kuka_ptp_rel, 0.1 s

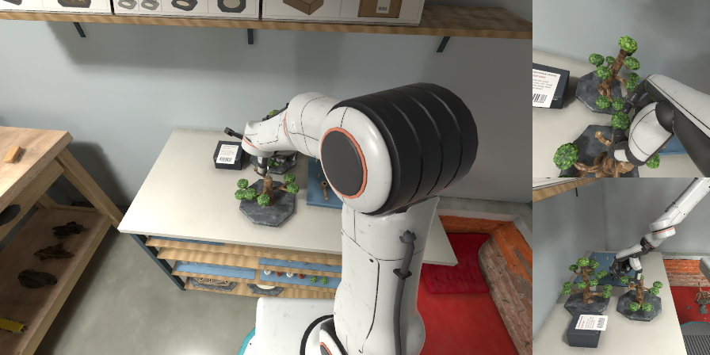R joints -24 16 116 -65 36 92, 630 166 144, 7 11 -99, 86 -51 1, 20, tips 24 37 153, 24 95 155, 9 62 95, -14 59 85, -30 57 77. Torso joints 573. Base. Camera 18 159 786, 65 2 -76, 3 -100 0

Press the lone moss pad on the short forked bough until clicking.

GRIP(4.7)
